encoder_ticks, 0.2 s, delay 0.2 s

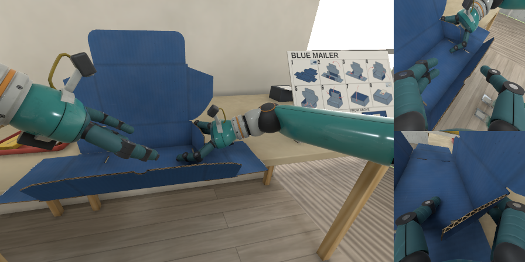R joints 48 33 -36 65 111 -47 -1, 589 -55 825, 30 87 -40, 95 -22 24, 76, tips 0 -45 145, 12 50 146, -12 45 147. L joints 38 41 -30 121 -127 64 -88, 458 42 918, 42 -64 -64, -84 -55 0, 79, tips 0 49 145, 12 -47 146, -12 -47 146. Torso joints 476. Base. Head -11 26. Camera 196 -17 1060, 88 -17 -44, -19 -98 0
2594,2423,1636,2786,3314,1518,2041,76,0,-45,145,12,50,146,-12,45,147,2480,2512,1704,3429,606,2781,1049,79,0,49,145,12,-47,146,-12,-47,146,476,0,0,2048,1923,2344

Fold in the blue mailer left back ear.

2585,2415,1628,2782,3293,1540,2021,77,0,-48,146,12,47,147,-12,46,147,2486,2641,1803,3318,833,2785,867,68,0,45,145,12,-36,146,-12,-36,146,475,0,0,2048,1923,2344
